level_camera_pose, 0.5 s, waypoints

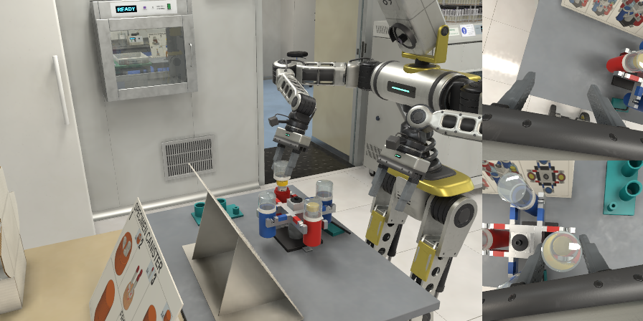R 109 526 1268, -34 91 -25, -60 0 80, 50. L 339 489 972, -38 91 -18, -44 -1 90, 80. Base. Camera 722, -1 36 93, 100 3 0
R527632567466591475440500580050 L585622493462591482456499590080 B500500500

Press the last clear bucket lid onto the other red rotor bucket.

R527639567466590474440501580040
